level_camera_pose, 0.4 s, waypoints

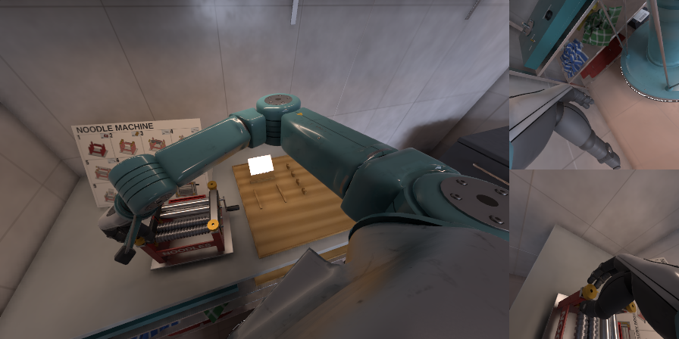R -266 387 169, 0 100 1, -99 0 17, 35, tips 15 22 124, 24 71 126, 6 72 125. L -222 748 -338, 5 89 -46, 42 -43 -80, 96, tips 15 12 123, 21 -106 124, 4 -106 125. Base. Head -41 45. Camera 1357, 0 70 71, 100 0 0
R433597292500600501401500517035t500500500i500500500m500500500 L444687165505589454542457420096t500500500i500500500m500500500 B500500500 E500500

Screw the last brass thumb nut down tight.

R433597292500600500400500500005t500515500i499495499m500485500 L444687165504589455542458420096 E501500
